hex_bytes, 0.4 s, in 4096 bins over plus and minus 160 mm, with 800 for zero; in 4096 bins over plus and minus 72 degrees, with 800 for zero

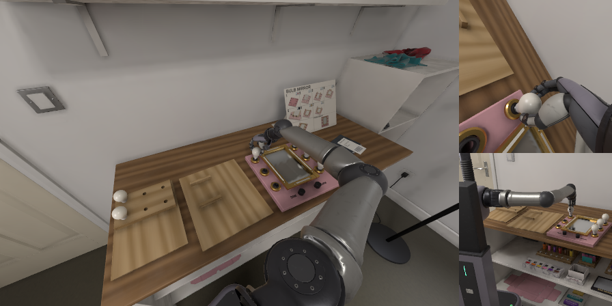R 134 506 558, 1 100 0, -64 1 77, 39, tips 12 14 104, 20 66 105, 6 66 105, -8 36 46. Base. Head -40 43. Camera 600, 0 68 73, 100 0 0

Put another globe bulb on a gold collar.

8048078097FB7FFC5BB2D800800800800800800800800800800800800800800800800800
